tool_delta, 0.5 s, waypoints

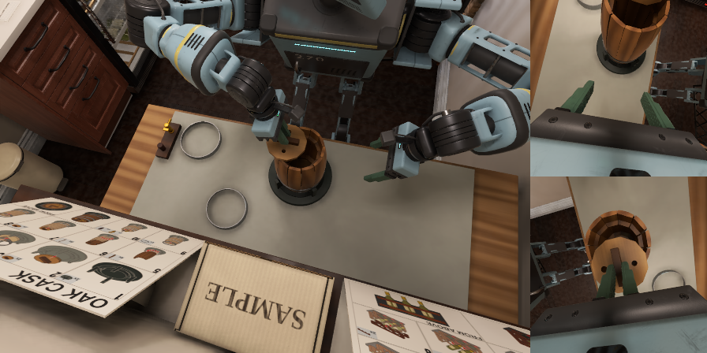R -22 662 360, 29 95 -7, -27 1 -96, 13. L 196 688 292, -47 87 14, 28 -1 96, 84. Base. Camera 929, -10 93 35, 99 11 0

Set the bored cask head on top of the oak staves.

R532503519499501502487 B499500500
